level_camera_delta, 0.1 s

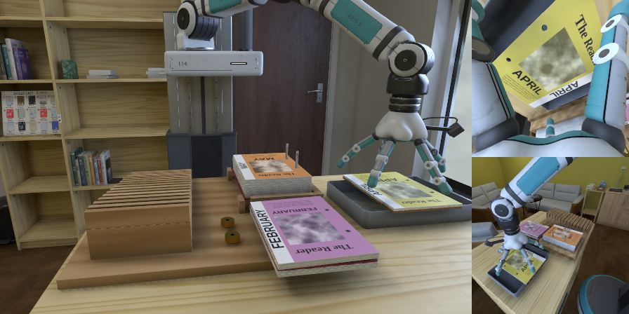R 355 228 655, -2 100 0, -99 -2 -14, 158, tips 0 -117 127, 108 -36 133, 69 95 129, -68 93 131, -111 -36 130. Base. Camera 303, 0 26 96, 100 1 0

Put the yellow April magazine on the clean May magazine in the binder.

R499521500t500500500i504499496m500501499r498502497l498500500 B500500500
